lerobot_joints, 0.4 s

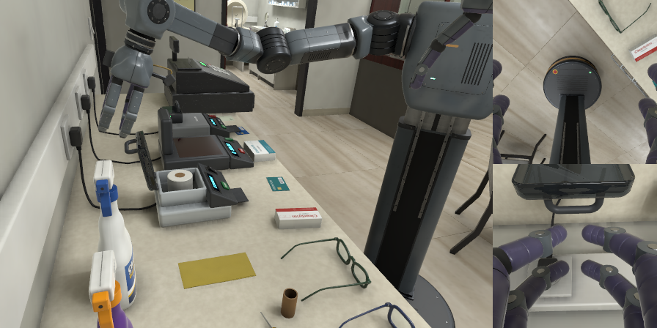R joints 66 53 -26 48 -140 90 113, 749 -679 240, 26 -25 -93, 71 71 1, 15, tips 22 -17 176, 22 17 175, -22 16 176, -22 -16 176. L joints 122 24 -103 79 -62 96 -37, 579 -11 405, 0 0 -100, 0 -100 0, 151, tips 22 88 176, 22 -88 176, -22 -88 176, -22 88 176. Torso joints 730. Camera 1273 -100 521, -81 -38 -44, -45 89 6
{"right_j1.pos": 65.6, "right_j2.pos": 53.4, "right_j3.pos": -26.4, "right_j4.pos": 48.3, "right_j5.pos": -139.9, "right_j6.pos": 90.1, "right_j7.pos": 112.8, "right_grip.pos": 10, "right_thumb_x.pos": 22.5, "right_thumb_y.pos": -16.9, "right_thumb_z.pos": 175.6, "right_index_x.pos": 22.1, "right_index_y.pos": 17.1, "right_index_z.pos": 175.5, "right_middle_x.pos": -22.1, "right_middle_y.pos": 16.0, "right_middle_z.pos": 175.8, "right_ring_x.pos": -22.1, "right_ring_y.pos": -16.5, "right_ring_z.pos": 175.7, "left_j1.pos": 121.9, "left_j2.pos": 23.9, "left_j3.pos": -103.3, "left_j4.pos": 78.8, "left_j5.pos": -61.8, "left_j6.pos": 96.1, "left_j7.pos": -37.0, "left_grip.pos": 100, "left_thumb_x.pos": 22.1, "left_thumb_y.pos": 87.6, "left_thumb_z.pos": 175.9, "left_index_x.pos": 22.1, "left_index_y.pos": -87.7, "left_index_z.pos": 175.8, "left_middle_x.pos": -22.1, "left_middle_y.pos": -87.7, "left_middle_z.pos": 175.8, "left_ring_x.pos": -22.1, "left_ring_y.pos": 87.7, "left_ring_z.pos": 175.8, "t1.pos": 729.5}

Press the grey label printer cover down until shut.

{"right_j1.pos": 64.8, "right_j2.pos": 51.6, "right_j3.pos": -26.9, "right_j4.pos": 43.3, "right_j5.pos": -140.9, "right_j6.pos": 84.3, "right_j7.pos": 111.4, "right_grip.pos": 8, "right_thumb_x.pos": 22.5, "right_thumb_y.pos": -15.9, "right_thumb_z.pos": 175.7, "right_index_x.pos": 22.1, "right_index_y.pos": 15.1, "right_index_z.pos": 175.5, "right_middle_x.pos": -22.1, "right_middle_y.pos": 15.0, "right_middle_z.pos": 175.8, "right_ring_x.pos": -22.1, "right_ring_y.pos": -15.5, "right_ring_z.pos": 175.7, "left_j1.pos": 121.9, "left_j2.pos": 23.9, "left_j3.pos": -103.2, "left_j4.pos": 78.8, "left_j5.pos": -61.7, "left_j6.pos": 96.1, "left_j7.pos": -37.0, "left_grip.pos": 100, "left_thumb_x.pos": 22.1, "left_thumb_y.pos": 87.6, "left_thumb_z.pos": 175.9, "left_index_x.pos": 22.1, "left_index_y.pos": -87.7, "left_index_z.pos": 175.8, "left_middle_x.pos": -22.1, "left_middle_y.pos": -87.7, "left_middle_z.pos": 175.8, "left_ring_x.pos": -22.1, "left_ring_y.pos": 87.7, "left_ring_z.pos": 175.8, "t1.pos": 729.5}
